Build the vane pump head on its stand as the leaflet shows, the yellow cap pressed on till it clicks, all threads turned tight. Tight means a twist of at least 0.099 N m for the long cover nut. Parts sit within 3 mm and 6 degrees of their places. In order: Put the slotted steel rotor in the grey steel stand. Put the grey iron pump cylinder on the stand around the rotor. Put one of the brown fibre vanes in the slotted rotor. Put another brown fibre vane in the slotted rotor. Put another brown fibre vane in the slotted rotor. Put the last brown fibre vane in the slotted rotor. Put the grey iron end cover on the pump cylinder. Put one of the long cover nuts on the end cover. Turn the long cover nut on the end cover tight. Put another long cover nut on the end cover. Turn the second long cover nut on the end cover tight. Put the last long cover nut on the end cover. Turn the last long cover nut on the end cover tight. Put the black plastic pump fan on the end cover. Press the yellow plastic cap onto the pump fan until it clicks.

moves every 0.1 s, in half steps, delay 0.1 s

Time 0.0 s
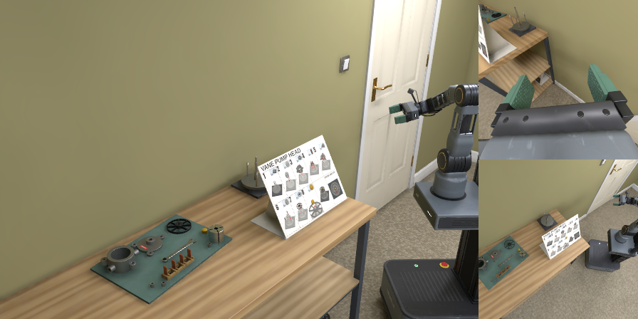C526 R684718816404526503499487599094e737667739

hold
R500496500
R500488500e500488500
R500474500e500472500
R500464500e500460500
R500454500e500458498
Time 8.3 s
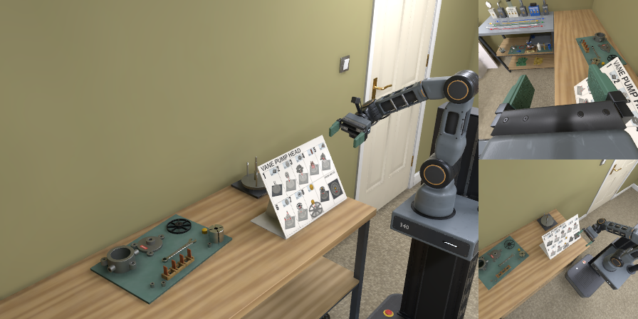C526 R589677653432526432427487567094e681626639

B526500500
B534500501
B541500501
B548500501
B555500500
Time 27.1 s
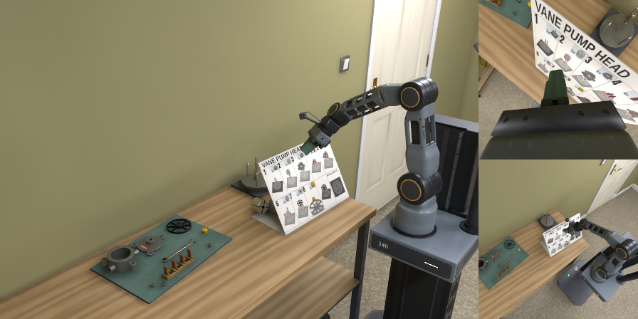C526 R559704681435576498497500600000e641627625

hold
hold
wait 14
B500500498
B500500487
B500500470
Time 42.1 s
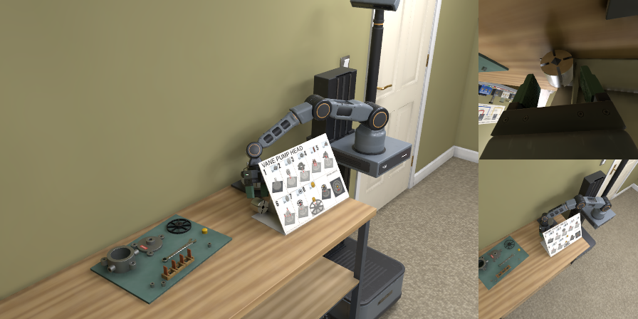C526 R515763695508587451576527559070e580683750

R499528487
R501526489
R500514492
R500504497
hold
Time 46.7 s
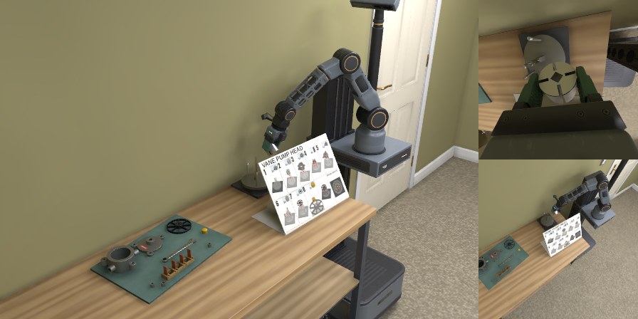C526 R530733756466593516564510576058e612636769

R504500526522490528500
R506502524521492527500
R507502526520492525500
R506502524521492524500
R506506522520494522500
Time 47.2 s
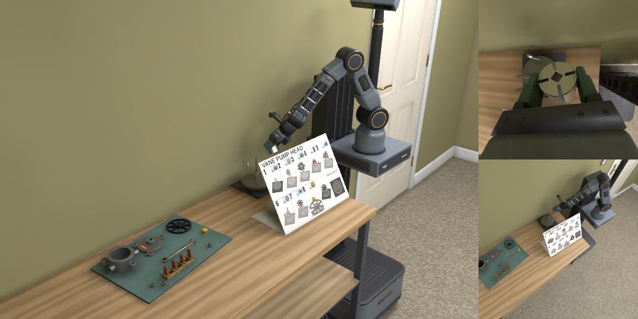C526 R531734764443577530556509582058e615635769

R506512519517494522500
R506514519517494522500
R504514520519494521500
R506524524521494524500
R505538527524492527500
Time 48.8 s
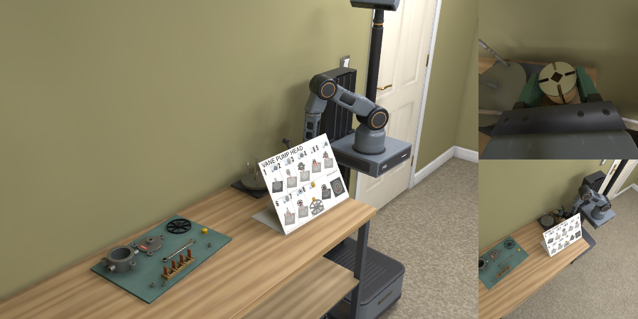C526 R533763775416535541544500590058e587662759

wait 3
R501498499
R501504499501500501500
R500508500
R500508500
R503508500500500503500
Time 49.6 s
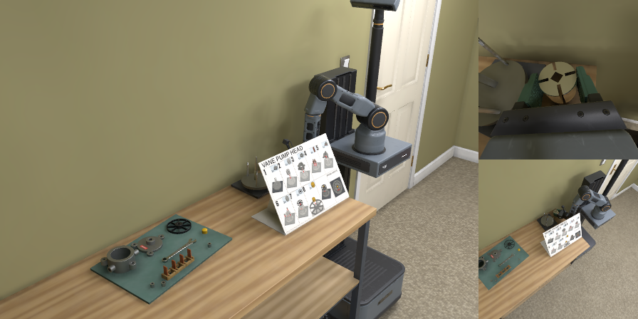C526 R533764775416534541544500590058e586663759

R503508500
R501508499501500501500
R501506499
R501506499501500501500
R503508500
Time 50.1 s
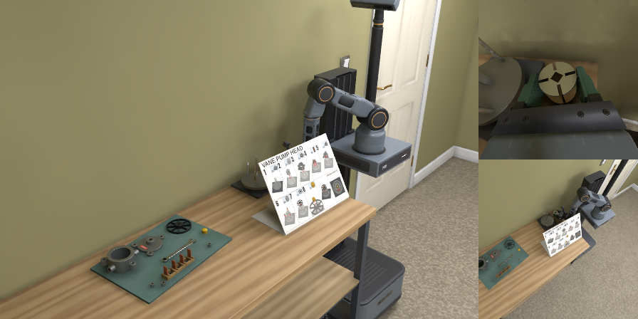C526 R533767775415533541544500590058e585666758

R500496500
R501496501
hold
hold
hold
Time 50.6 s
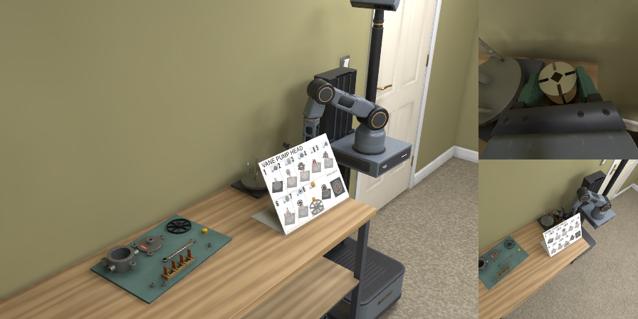C526 R533767775415533541544500590058e585667758

hold
R500500500500500500516
hold
hold
hold
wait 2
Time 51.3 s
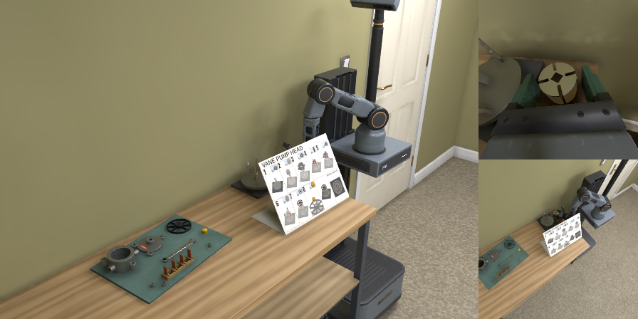C526 R533767775415533541544500590074e585667758

hold
R500496503493510493500
R497490505483522478500
R494482508475532466500
R492480509471538461500
R494480505470538463500
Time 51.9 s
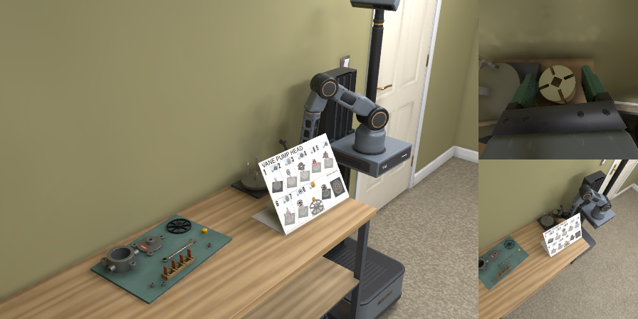C526 R532766777428549549557502582074e589659760

R494482502474532467500
R496488501481520479500
R500496500492508491500
hold
hold
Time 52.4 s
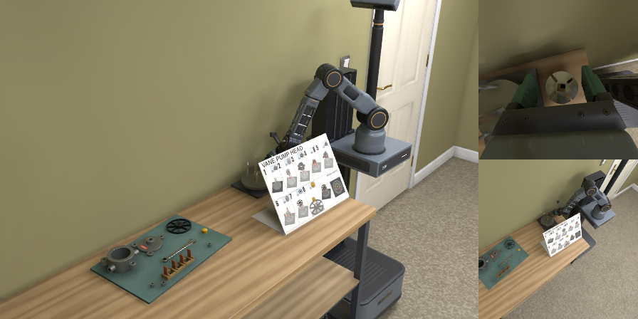C526 R531762778454573551575501567074e594652764

hold
R501512501
R504524502501500499460
R503518500501500499460
R501506499500500500460
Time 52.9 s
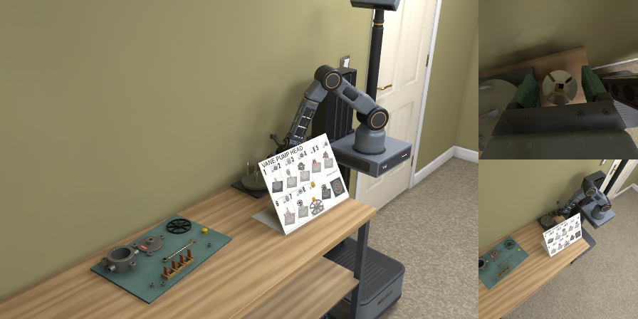C526 R532765778455573551575500567074e592653764

R500500500
R500500500500500500460
R500500500500500500460
R500500500500500500490
R500500500500500500490
R500500500500500500490
hold
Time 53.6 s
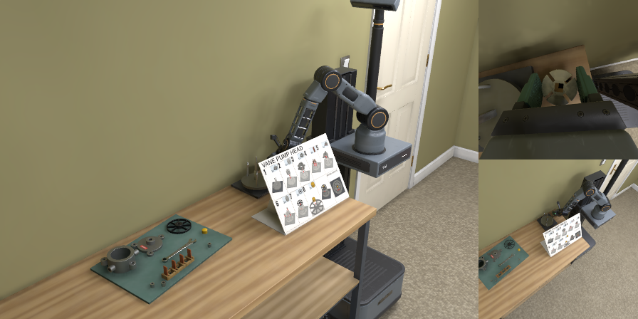C526 R532765778454573551575500567058e592654763

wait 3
R500478500
R500452500
R498418491499498501500
R498394480500496500500
R491390460501492501500
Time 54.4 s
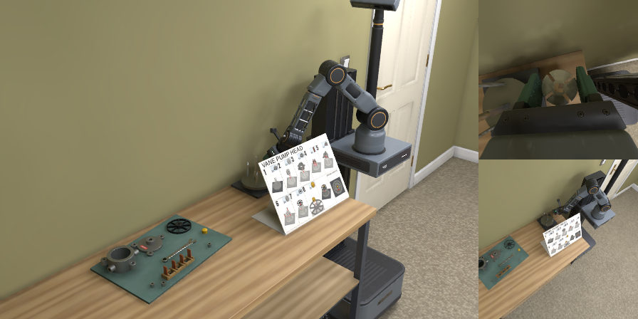C526 R532754776454573550574500567058e597648765

R485400441501486501500
R477416416501480501500
R472428399499474501500
R471440389499472501500
R474448392500474503500
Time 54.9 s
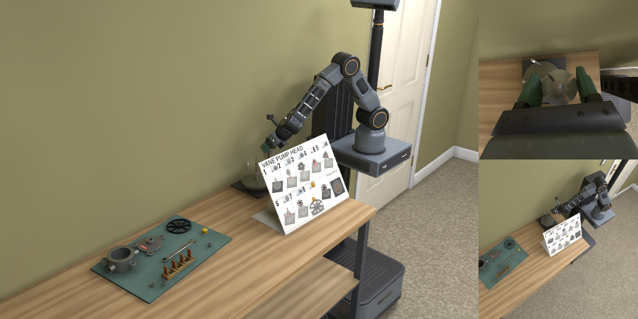C526 R526732756447573542561500579058e610639763

R478460415501480501500
R485472444500486500500
R493484474499492501500
hold
hold
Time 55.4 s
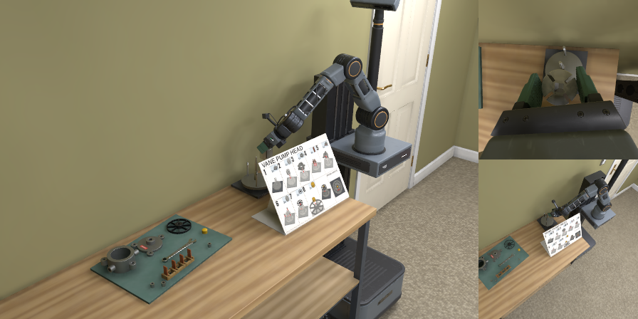C526 R522725740441573534550500587058e611639758

hold
R501494499
hold
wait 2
R487498509
R472500520
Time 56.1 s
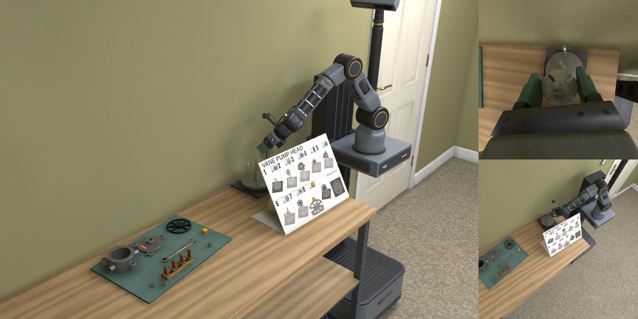C526 R521725741441573534550500587058e611640759

R457502530
R451502533
R465510523
R482520510
R497526503
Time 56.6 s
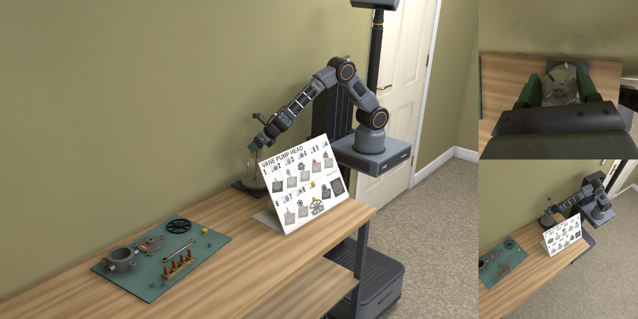C526 R511729747441573534550500587058e604644760

R501526501
R503516500501500499500
hold
hold
hold
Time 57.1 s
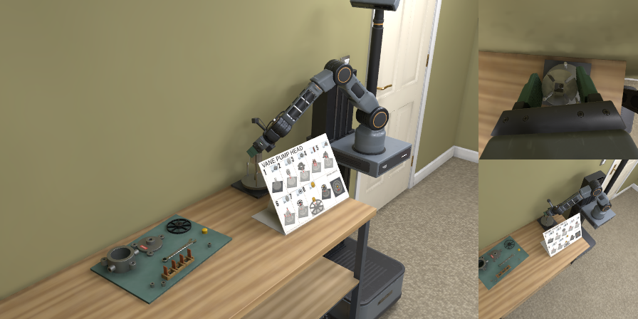C526 R511733747441573535550499587058e602646759

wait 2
R503498500
R501504501
R500508500
R501508499
R501506499
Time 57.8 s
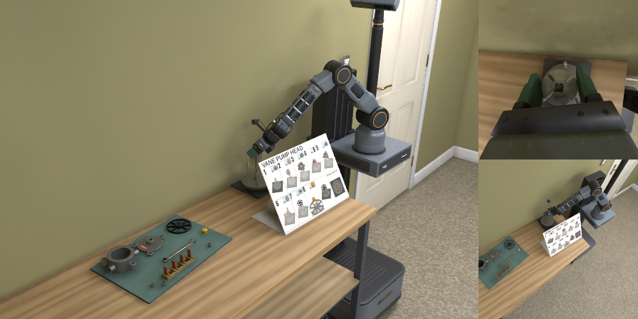C526 R511735747441573534550499587058e601646759

R503506500
R503506500
R503506500
R501508499
R501508499
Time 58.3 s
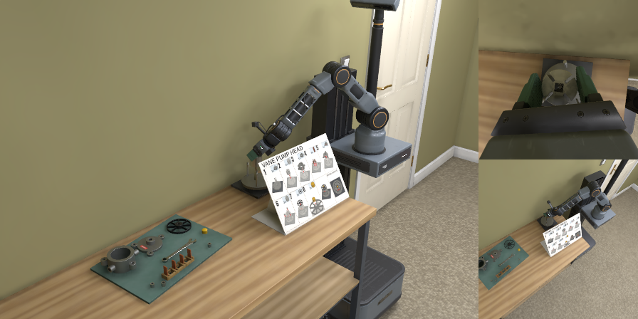C526 R511738747441573534550499587058e600647758

R503506500
R503506500
R503508500
R501508499
R501506499
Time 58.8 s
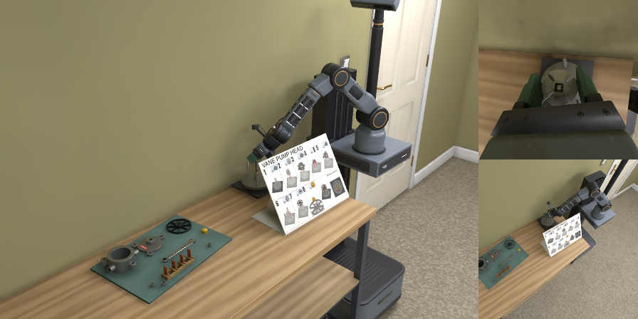C526 R511741747441573535550499587058e599649757

R501506499
R501506501
R501508501
R503508500
R501506499
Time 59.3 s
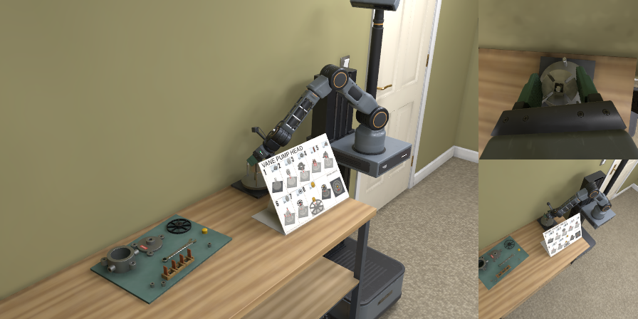C526 R511744748441573534550499587058e598650757

R501506499
R501508499
R503508500499498501500
R501506499
R501506499
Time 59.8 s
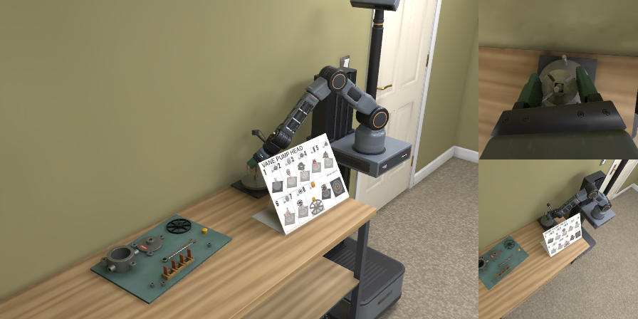C526 R511747747441573534549500587058e596652756

R501508499
R501508499
R501506499
R501506499
R500506500
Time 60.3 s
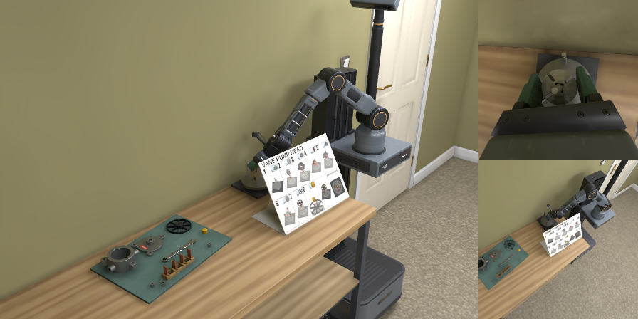C526 R511750747441573534549500587058e595653756

R500508500
R501508499
R501508499
R501508499
R501508499
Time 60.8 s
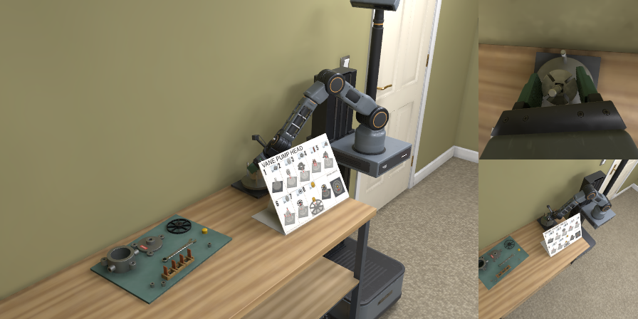C526 R511754747441573534549500587058e594655755

R501506499
R501506499
R500508500
R500508500
R501506499
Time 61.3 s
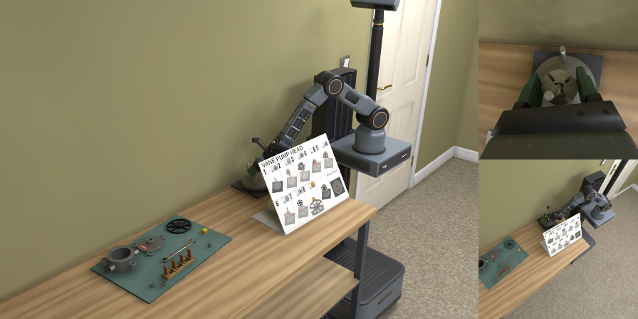C526 R511757747441573534549500587058e593657755

R501502499
hold
R501496499500500500500
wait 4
R507496493
R516496485
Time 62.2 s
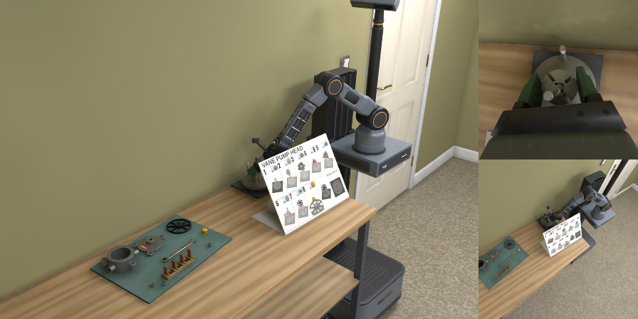C526 R511757747441573534549500587058e592657754

R524496479
R530496473
R537498467
R539498462
R532500466
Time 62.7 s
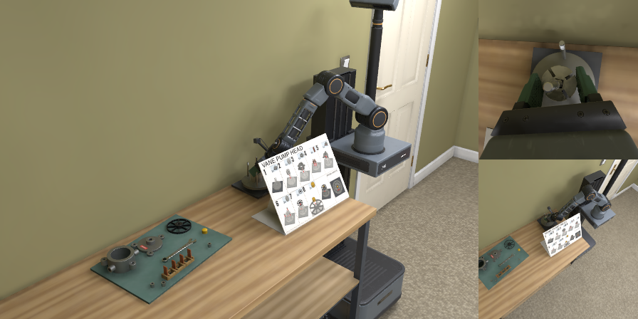C526 R514756746441573535550499587057e593656753

hold
R511502479
R507502483
hold
R507502483
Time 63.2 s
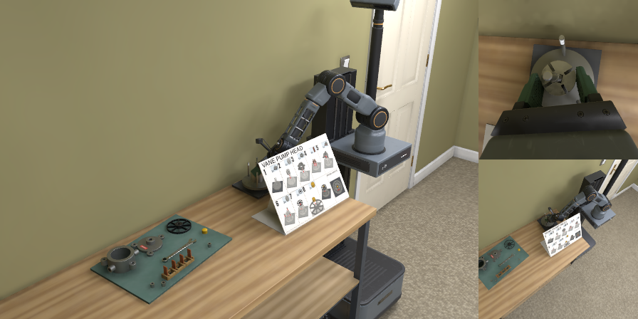C526 R515756745441573534549499587057e595656752

hold
R507502483
R504502486
R495498494
R486496505497502500510
R482480510496508498506
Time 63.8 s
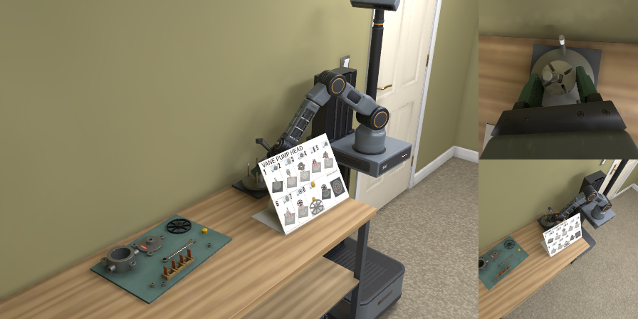C526 R515756745441573534549499587057e594656753

R479462513495518497500
R486458512493534495500
R501476507491550492500
R506492500491562492500
R506500500492568494500
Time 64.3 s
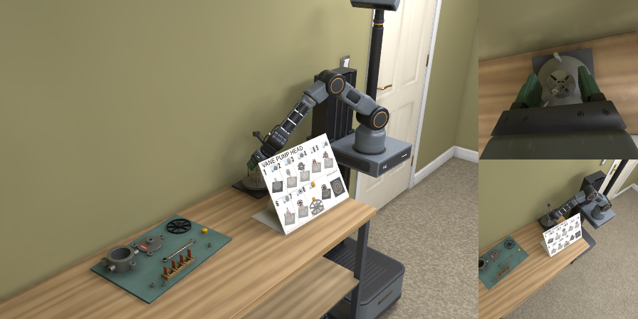C526 R513749747457578545573501568063e594656754

R507504502492570494500
R506504500492570494500
R506502500495570497500
R506502500497570500500
R506502500500568500500
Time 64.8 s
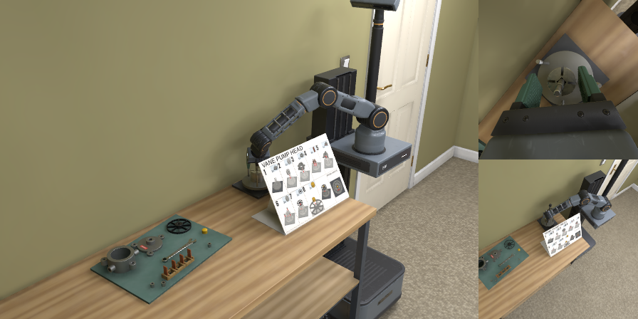C526 R514749747495583556600500509063e586668751

R503500500500566500500
R503500500500552500500
R503500500499536499500
R503500500499518499500
hold
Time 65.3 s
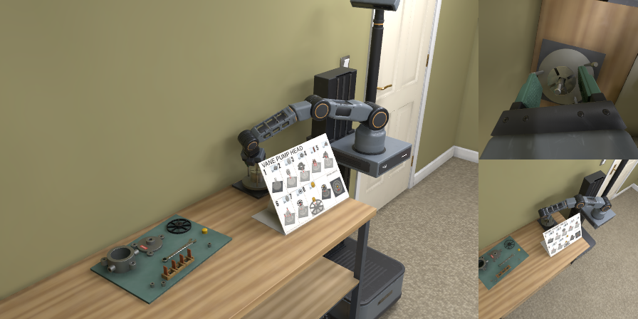C526 R515749747522583551592500462063e580683752

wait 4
R500500500
hold
hold
R500518497500506500500
R503534495501510499500
R503542497
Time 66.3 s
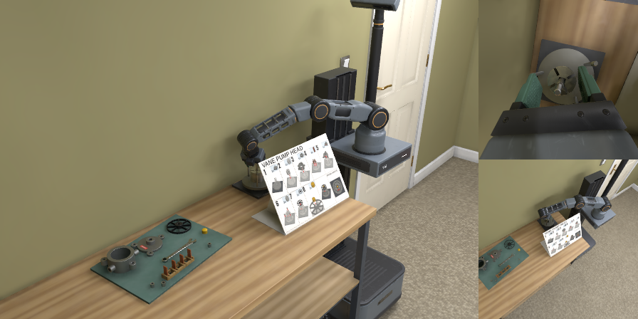C526 R515751747523583551592500460063e579685752

R501536499500502500500
R500522500
hold
hold
R500498500500500500460
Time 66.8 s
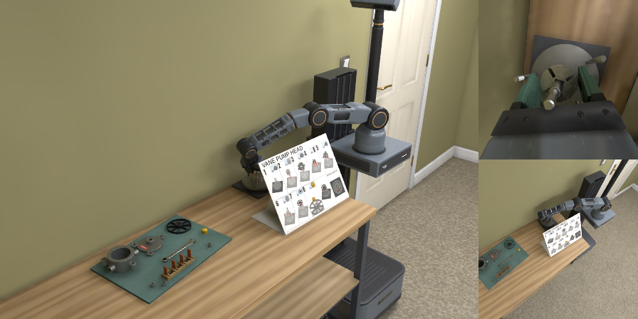C526 R515758746525583551590499457063e578691752

R500500500500500500460
R500500500500500500460
R500500500500500500460
R500500500500500500490
R500500500500500500490
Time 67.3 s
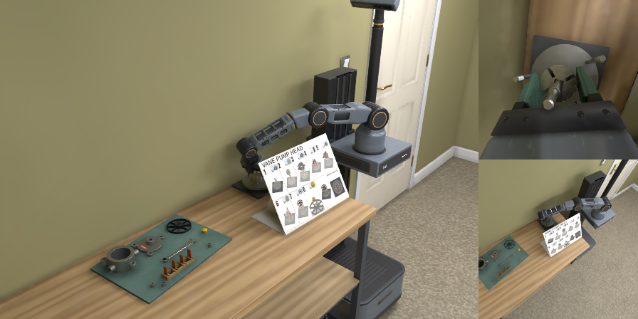C526 R516758746525583551590499457058e578691752

R500500500500500500490
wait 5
R509500495
R516500488
R525500483
R532500479
R541500474
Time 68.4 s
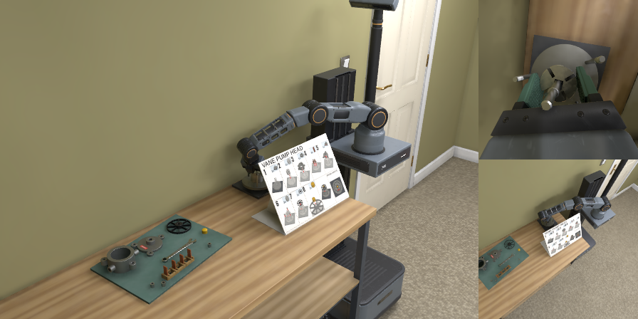C526 R516758746524583551590500457058e578688751

R546500470
R540500472
R525498477499498496500
R512498484497490497500
R505498488497486497500
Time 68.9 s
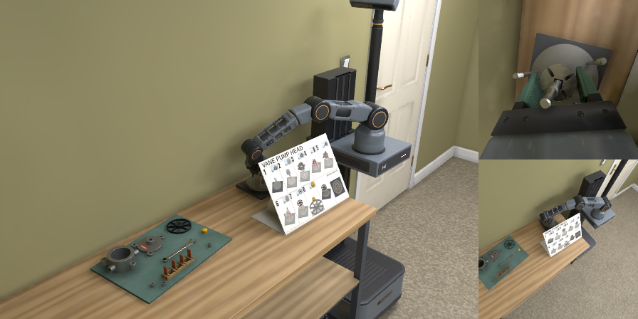C526 R520758744523583552591500459058e580683750

R505498488499488499500
R506498489
hold
R506498489499500499500
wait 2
R511498485
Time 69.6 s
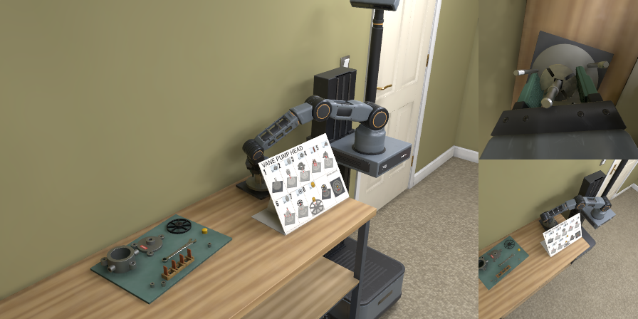C526 R520758744520582553593500464057e581683749

R515498484
R521498481
R524498479
R525498480
hold
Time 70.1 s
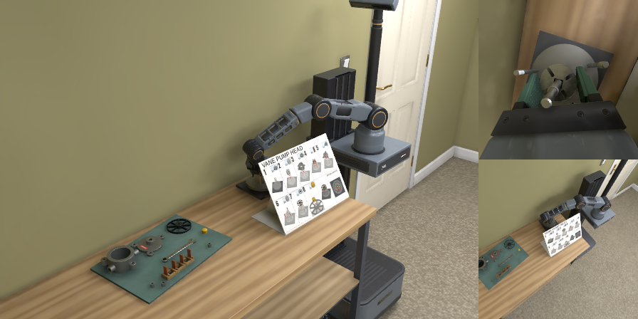C526 R520758744520583553593500464058e581682749

R512498489499502499500
R503498495499506499500
R502498496499514499500
R502498496499520499500
R503498495499514499500
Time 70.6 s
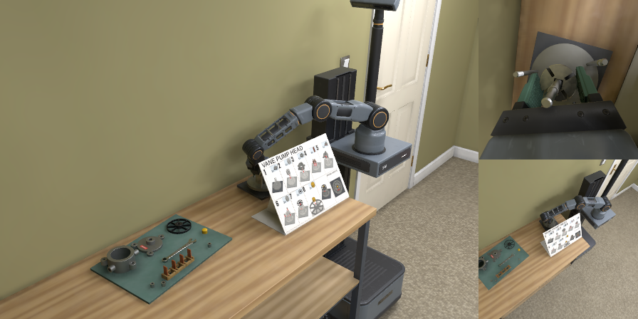C526 R521758743524583551591500458057e581683750

R502498496
hold
R501498499
hold
R501498499
hold
R501498499
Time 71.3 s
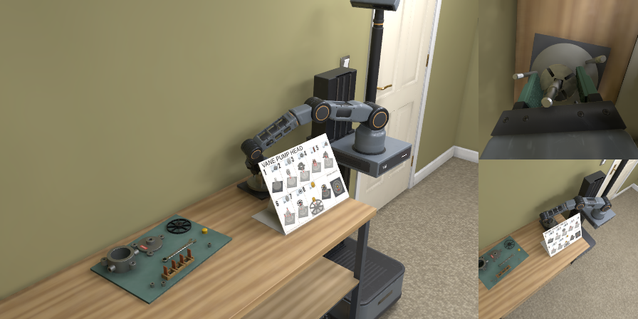C526 R521758743526583550589500454057e580685750

hold
R501498499
R503498497
hold
hold
R500500500500500500500
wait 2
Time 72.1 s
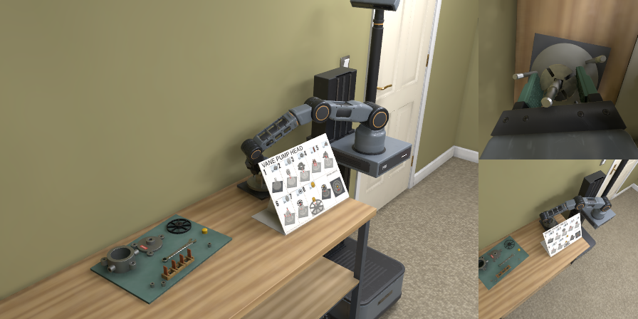C526 R521758743526583550589500454057e580685750

hold
R500500500500500500510
R500500500500500500505
hold
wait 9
R501476499
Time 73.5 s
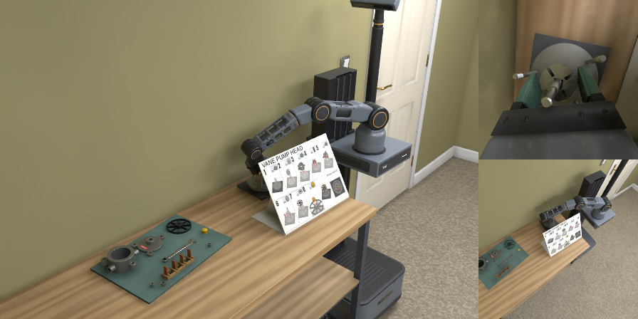C526 R521758743526583550589500454062e580685750

R501450499
R501426499
R500414500
R500404500499502499500
R501402499500508500500
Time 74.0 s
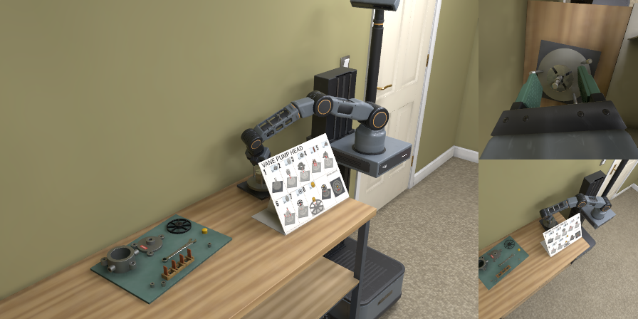C526 R521744743526583550589500454062e582677751

R502410490500522503500
R505426479498538507500
R507450469495556510500
R508468464495572512500
R507478459495578512500
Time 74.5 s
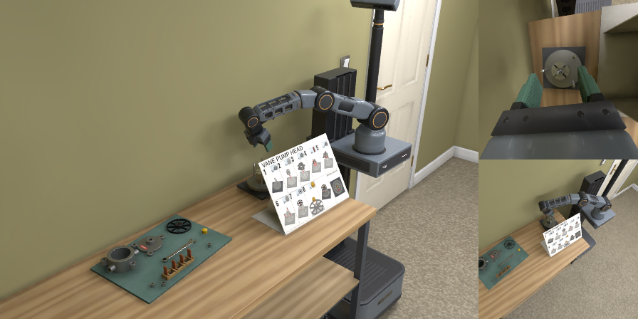C526 R522722739534585540573503432062e583674752

R505480458495578512500
R505480458494578511500
R502478458492578509500
R502478458491578508500
R501476456493578507500
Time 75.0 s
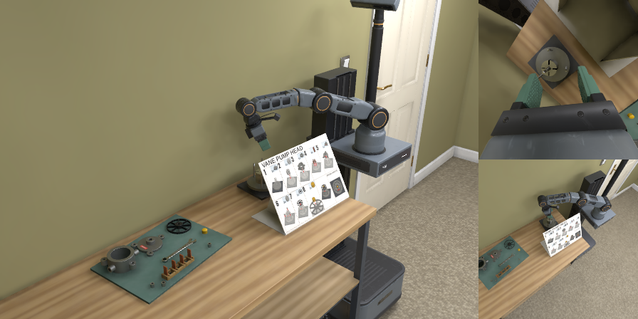C526 R524716728542591507509504400062e582674754

R501476456491578505500
R501476456490576504500
R501476459489576502500
R498476459489578499500
R498474459487578498500
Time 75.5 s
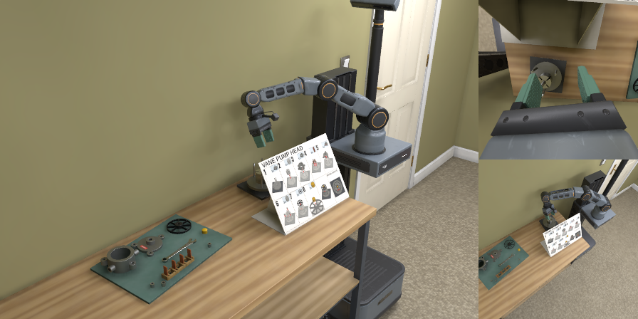C526 R524710716530592474441496419062e588661758

R498474459485576498500
R500474460483576496500
R498474462482576495500
R495474461482576495500
R497474463482576495500
